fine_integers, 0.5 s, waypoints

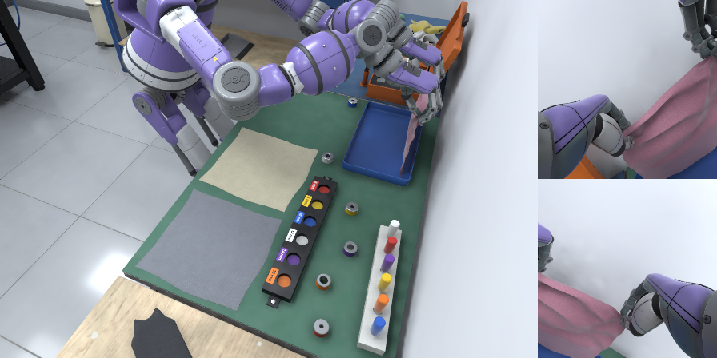R 684 -123 206, 29 0 -96, 96 0 29, 0, tips 16 42 122, 21 56 125, 4 56 124, -12 52 122. L 685 72 161, 29 0 -96, -96 1 -29, 0, tips 15 -42 123, 21 -57 125, 4 -57 125, -13 -53 122. Base. Camera 635 -907 731, -27 63 -73, 92 39 0
68432,-12283,20582,20607,20612,3097,0,1606,4205,12216,2112,5612,12477,394,5562,12433,-1231,5243,12169,68474,7191,16055,-20567,20670,-3034,0,1547,-4222,12274,2116,-5677,12467,437,-5740,12478,-1264,-5276,12163,0,0,0

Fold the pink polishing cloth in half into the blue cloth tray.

65740,-12343,19082,20479,20482,3288,55,1631,4580,12116,2079,5182,12332,400,5462,12388,-1233,5282,12171,65782,7131,14055,-20453,20548,-3278,0,1646,-4639,12082,2061,-5162,12276,453,-5528,12368,-1265,-5270,12164,-88,14,-1
